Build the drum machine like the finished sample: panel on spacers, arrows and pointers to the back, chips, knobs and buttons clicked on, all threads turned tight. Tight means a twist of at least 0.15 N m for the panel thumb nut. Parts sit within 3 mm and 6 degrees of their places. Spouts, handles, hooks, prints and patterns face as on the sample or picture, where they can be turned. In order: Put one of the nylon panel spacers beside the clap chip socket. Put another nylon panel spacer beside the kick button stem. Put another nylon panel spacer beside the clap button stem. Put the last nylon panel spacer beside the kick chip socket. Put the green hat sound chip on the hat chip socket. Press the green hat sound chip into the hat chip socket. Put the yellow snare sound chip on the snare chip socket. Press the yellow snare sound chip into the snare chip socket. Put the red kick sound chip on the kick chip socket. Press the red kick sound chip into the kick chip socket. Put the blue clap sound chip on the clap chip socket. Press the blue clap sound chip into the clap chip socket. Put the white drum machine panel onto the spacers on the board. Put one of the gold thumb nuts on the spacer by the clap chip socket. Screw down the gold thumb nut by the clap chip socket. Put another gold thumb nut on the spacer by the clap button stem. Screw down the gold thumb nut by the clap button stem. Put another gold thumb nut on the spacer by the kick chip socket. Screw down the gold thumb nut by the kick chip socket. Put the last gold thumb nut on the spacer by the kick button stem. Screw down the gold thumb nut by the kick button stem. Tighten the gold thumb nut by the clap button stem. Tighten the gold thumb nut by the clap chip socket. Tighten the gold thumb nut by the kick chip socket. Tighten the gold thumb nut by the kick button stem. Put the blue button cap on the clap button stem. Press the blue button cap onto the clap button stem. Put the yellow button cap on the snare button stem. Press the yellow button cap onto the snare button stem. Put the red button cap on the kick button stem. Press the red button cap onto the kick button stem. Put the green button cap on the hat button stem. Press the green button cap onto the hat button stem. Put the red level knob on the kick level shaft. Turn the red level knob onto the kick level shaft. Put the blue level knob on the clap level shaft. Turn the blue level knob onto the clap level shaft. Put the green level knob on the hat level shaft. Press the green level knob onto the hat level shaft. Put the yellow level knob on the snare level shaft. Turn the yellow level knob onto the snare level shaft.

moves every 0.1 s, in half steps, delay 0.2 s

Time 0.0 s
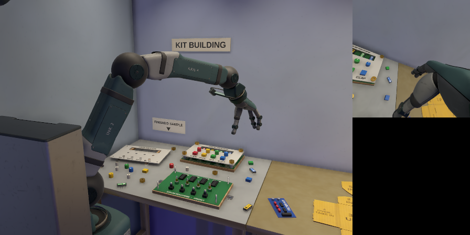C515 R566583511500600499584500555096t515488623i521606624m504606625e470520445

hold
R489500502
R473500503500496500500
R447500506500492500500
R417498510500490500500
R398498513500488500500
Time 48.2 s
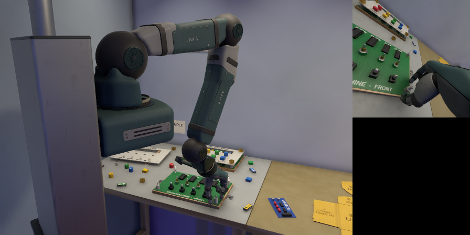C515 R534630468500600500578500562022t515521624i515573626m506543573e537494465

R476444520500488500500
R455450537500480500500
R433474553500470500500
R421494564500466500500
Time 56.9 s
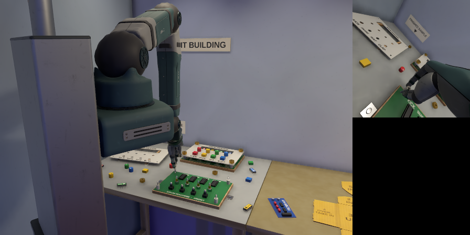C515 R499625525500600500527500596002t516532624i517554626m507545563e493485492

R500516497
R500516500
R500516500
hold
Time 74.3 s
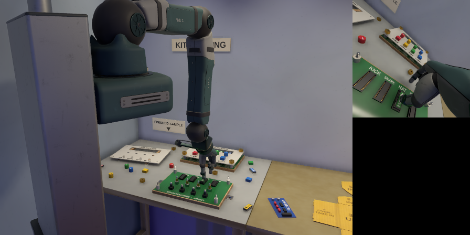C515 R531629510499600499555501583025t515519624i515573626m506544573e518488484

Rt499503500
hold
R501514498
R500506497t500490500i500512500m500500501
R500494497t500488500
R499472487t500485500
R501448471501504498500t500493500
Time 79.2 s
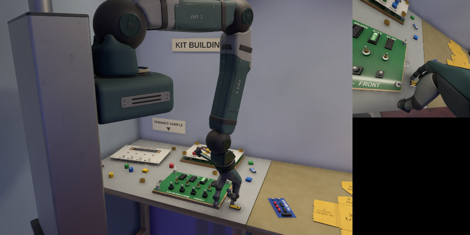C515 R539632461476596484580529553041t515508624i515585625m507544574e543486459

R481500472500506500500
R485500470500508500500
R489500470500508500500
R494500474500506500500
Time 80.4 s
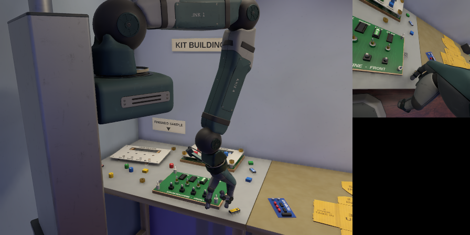C515 R535627452481598490586521546041t515508624i515585625m507544574e546486454

R522504496513508478500
R520504497512508479500
R511502498509506487500
R506502499503502495500
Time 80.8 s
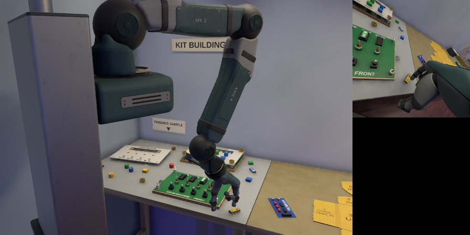C515 R540628452495600500590505542041t515508624i515585625m507544574e548493451

hold
R500500500
hold
hold
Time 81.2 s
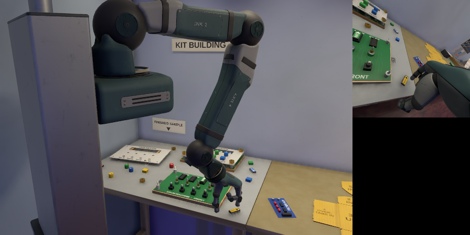C515 R541628452499600502591500541041t515508624i515585625m507544574e548494451

R512502511500498500500t500504500i500495500
R527506521
R533514526500496500500t500504500
R530524526t500504500i500495500
R519528518i500495500
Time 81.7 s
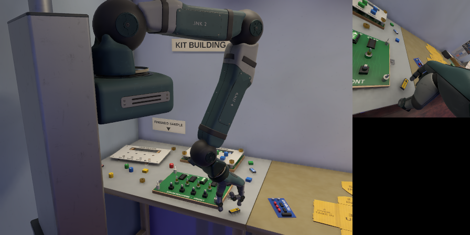C515 R545630455499600502591500543036t515512624i515581626m507544574e547494452

R505526506t500504500i500495500
R498516499t500504500i500495500
Rt500504500i500495500
Rt500504500i500495500
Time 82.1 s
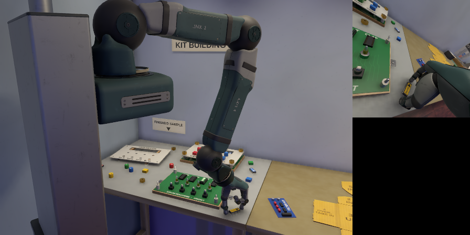C515 R548635458499600503590500543029t515516624i515575626m507544574e547498453

Rt500504500i500494500
Rt500504500i500494500
Rt500504500i500494500
Rt500501500i500497499
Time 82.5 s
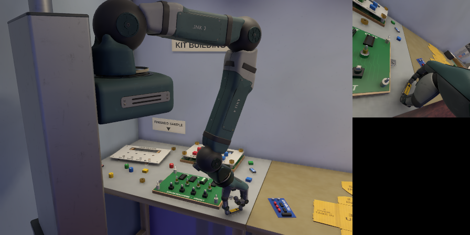C515 R548635458499600503590500543022t515520624i515570626m507544574e547498453

R500502500t500506499i501493498m500500499
Rt501510498i502489497m500500497
Rt501512497i502488497
Rt501513497i501488497m500500497
Rt501512498m500500497
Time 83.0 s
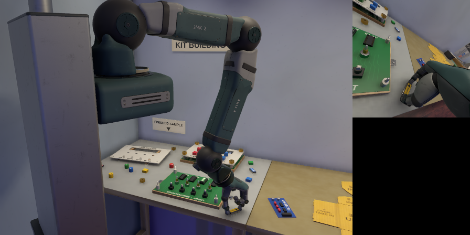C515 R548635458499600503590500543020t515521624i516568625m507544572e547498453

Rm500500497
hold
R500498500m500500497
R500484500
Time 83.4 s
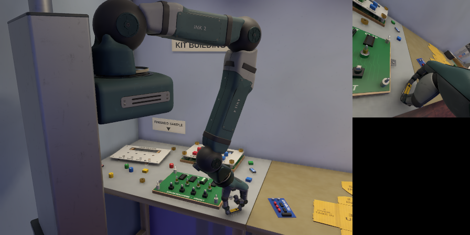C515 R548635458499600503590500543020t515521624i515568625m507544569e547498453

R499466502500498500500m500500497
R492440514500494500500
R480426532500486500500m500500497
R465444556498476499500
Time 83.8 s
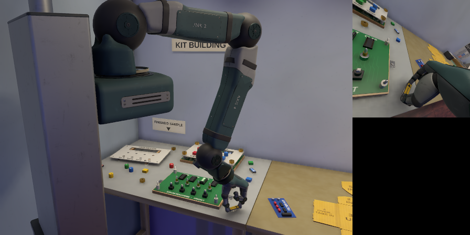C515 R547630458499600502590500544020t515521624i515568625m507544565e546491454

R453470577498468499500
R445488588498464499500t500512498m500501499
R443496592498464499500
R442500593498464499500
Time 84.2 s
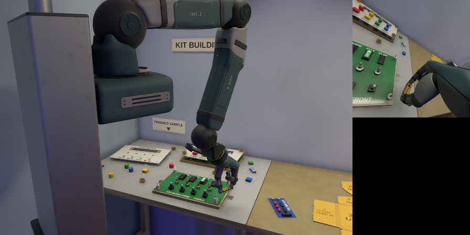C515 R540619471500600501580500560020t515521624i515568625m507544563e536482467

R440500595498466499500
R440500595500466500500
R440504592500468500500
R445518586500472500500
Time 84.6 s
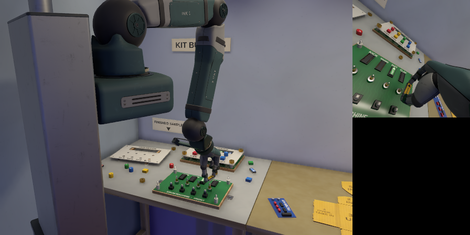C515 R526619493501600499558500581020t515521624i515568625m507545562e521480481

R453534574501476498500
R469540547501484498500
R483536520
R494522505
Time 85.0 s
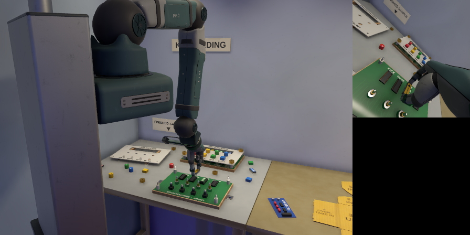C515 R517626508502600499543500590020t515521624i515568625m507545562e511485488

hold
hold
hold
hold
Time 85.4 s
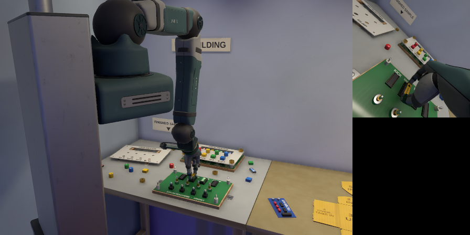C515 R516628509502600499543500590020t515521624i515568625m507545562e510488489

R499504502
R499508504
R500508503
R502506501500502500500
R502506501
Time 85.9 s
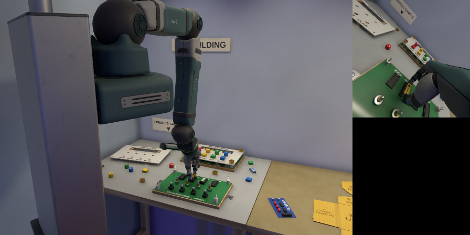C515 R516630509502600499543500590020t515521624i515568625m507545562e510489489

R500506500500500500500
hold
hold
hold
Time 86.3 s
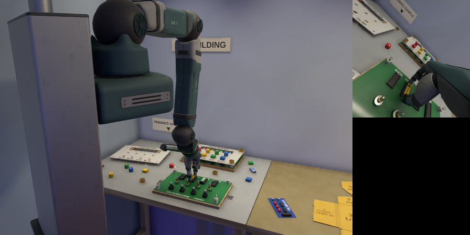C515 R516631510502600500543500590020t514521624i515568625m507545562e510490489

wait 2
Rt501506499i501494499
Rt501500500i500499500
Rt500498500i500502500
Rt500498500i500503500
Ri500502500
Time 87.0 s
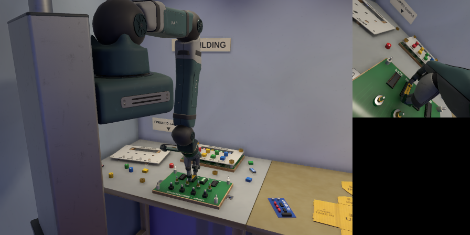C515 R516631510502600500543500590022t515520624i515569625m507545562e510490489

Rt500499500
R500492500
R502480501
R510478514502502501500t500501500i500502500m500499504
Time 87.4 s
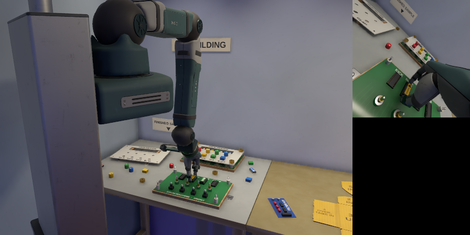C515 R516631510502600500543500590025t514518624i515571625m507545562e510490489

R521490532500506503500m500499506
R521504532t500502500m500500507
R513510516m500500506
R505512503t501501500m499500506
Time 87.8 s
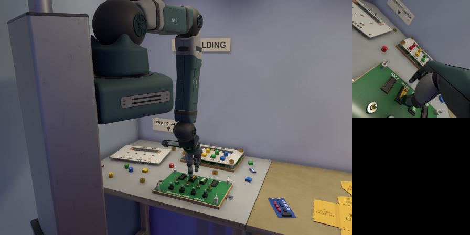C515 R519628515500600500545500589024t515519624i515573625m507544568e510487489

R501514498
R500516500m500500502
hold
Rt500502500
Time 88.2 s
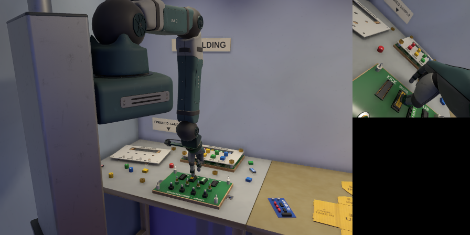C515 R520629515500600499546501589025t515519624i515574625m506544573e510488489

Rt501503500
hold
hold
R499498494t501497501i500505500
R496480492
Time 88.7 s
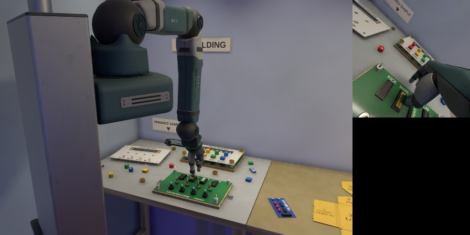C515 R520629515500600499545501589025t514519624i515574625m507544574e510488489

R482452495503498500500t501496500
R462436498503492500500t500498500
R434454510501484498500m500500501
R411480525500478500500
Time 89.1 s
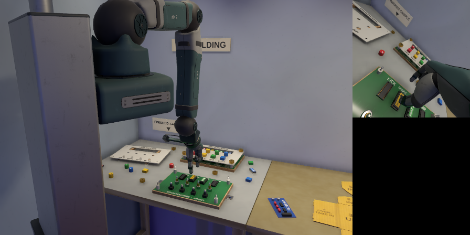C515 R516620514500600500543500590030t515516625i515578625m507544574e508479489

R399496532499474502500
R397500532499474502500
R395500531502474501500
R394500533502474501500
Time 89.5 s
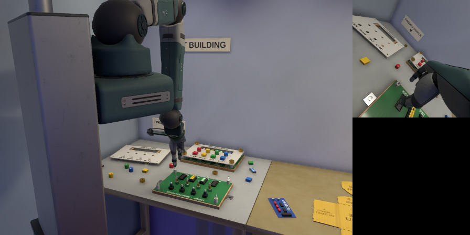C515 R496618520500600500526501597031t515515625i515578625m506544575e493477494

R394500533502474501500
R394500533499474502500
R395500531499476502500
R395500531500476503500
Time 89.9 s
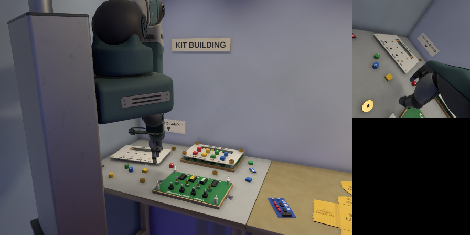C515 R471618528499600500504500600031t515515625i515578625m506544575e476477497

R393500530502476501500
R393500530500478503500
R395500531500480503500
R395498531499480502500
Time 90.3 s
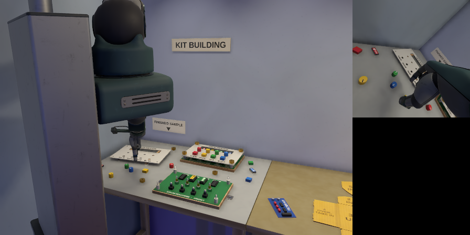C515 R451618534499600500489500599031t515515625i515578625m506544575e460477496

R395498531500480500500
R395500531502482501500
R399502529502484501500
R406506526499484502500
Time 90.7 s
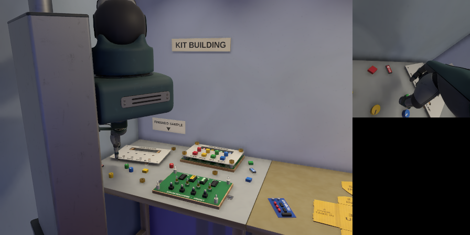C515 R426618542498600499473500596031t515515625i515578625m506544575e447480494

R430512519500488500500
R457516509502494501500
R480510503
hold
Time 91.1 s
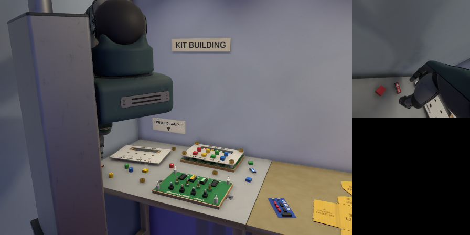C515 R414621546498600499466500594031t515515625i515578625m506544575e440485492

R498500499500500500500
hold
hold
hold
